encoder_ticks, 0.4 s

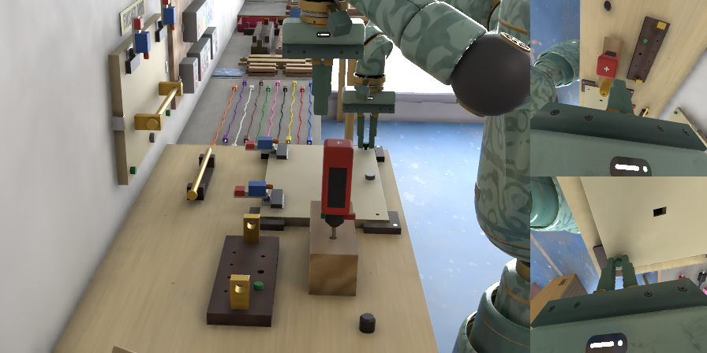R joints 106 53 -110 132 -124 90 -42, 374 -203 35, 0 2 -100, 100 9 0, 13. L joints 125 64 -87 106 -129 144 84, 438 338 279, 0 0 -100, 100 9 0, 0. Torso joints 269. Base. Camera 368 1368 593, 13 -91 -38, -99 -15 0
3250,2652,798,3551,632,3070,1569,13,3469,2776,1061,3255,580,3690,2999,0,269,0,0,2048

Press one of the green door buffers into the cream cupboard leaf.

3219,2645,786,3533,607,3046,1578,10,3468,2771,1060,3249,579,3689,2998,0,268,0,0,2048
